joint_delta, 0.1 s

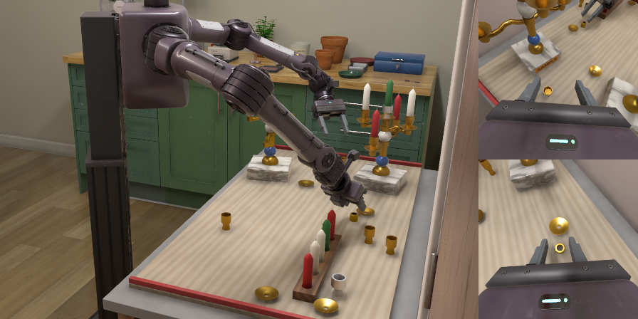R joints 78 59 -121 87 -4 6 -101, 590 -262 64, 55 45 -70, 63 -78 0, 42. L joints 84 31 -114 49 -28 52 -129, 663 148 152, 9 -75 -66, -99 -12 0, 70. Torso joints 759. Base. Camera 31 -1648 729, 15 93 -34, 99 -16 1

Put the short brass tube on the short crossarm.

R497498500497502501500500 B500500500
